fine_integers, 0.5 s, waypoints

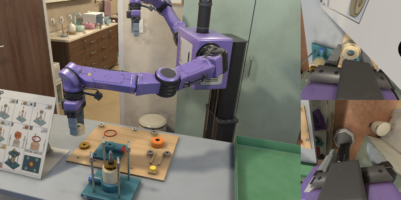R 360 -224 399, 0 0 -100, 0 -100 0, 94. L 656 366 149, 0 0 -100, -28 -96 -1, 57. Base. Camera 552 1303 676, -17 -90 -41, -98 18 3
35985,-22448,39879,31414,-5,-8,9400,65591,36570,14861,-31042,4512,-62,5671,0,0,0

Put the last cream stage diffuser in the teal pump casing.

35991,-22470,39884,31417,-10,0,9400,62276,42153,22831,-31048,4508,-11,5069,1,0,-1
